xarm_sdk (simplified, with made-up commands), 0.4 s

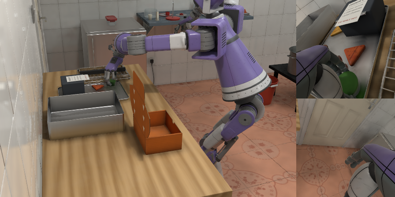R 384 -393 152, 0 0 -100, 100 0 0, 96, tips 15 -12 123, 24 105 124, 6 106 125, -10 40 66. L 563 230 25, 0 0 -100, -2 -100 0, 40, tips 15 -18 125, 24 -73 126, 6 -72 126, -10 -40 66. Base. Camera -406 1716 752, 40 -81 -43, -89 -45 0
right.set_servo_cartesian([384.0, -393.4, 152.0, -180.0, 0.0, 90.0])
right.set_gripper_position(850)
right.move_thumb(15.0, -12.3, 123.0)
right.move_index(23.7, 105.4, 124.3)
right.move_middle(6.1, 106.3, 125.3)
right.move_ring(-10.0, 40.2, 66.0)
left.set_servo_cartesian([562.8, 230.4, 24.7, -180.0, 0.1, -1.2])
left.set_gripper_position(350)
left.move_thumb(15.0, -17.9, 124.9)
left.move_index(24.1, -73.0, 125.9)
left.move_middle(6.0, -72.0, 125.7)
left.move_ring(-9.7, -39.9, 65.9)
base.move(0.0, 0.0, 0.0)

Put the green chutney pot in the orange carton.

right.set_servo_cartesian([384.0, -393.6, 152.0, -180.0, 0.0, 90.0])
right.set_gripper_position(713)
right.move_thumb(15.1, 0.2, 124.2)
right.move_index(23.7, 89.9, 125.7)
right.move_middle(6.1, 93.8, 125.3)
right.move_ring(-10.2, 40.0, 66.5)
left.set_servo_cartesian([562.6, 230.1, 52.7, -179.9, 0.1, -1.2])
left.set_gripper_position(211)
left.move_thumb(15.9, -23.4, 124.1)
left.move_index(23.2, -69.0, 125.1)
left.move_middle(6.0, -68.2, 124.8)
left.move_ring(-9.7, -39.9, 62.9)
base.move(-0.1, 0.0, 0.0)
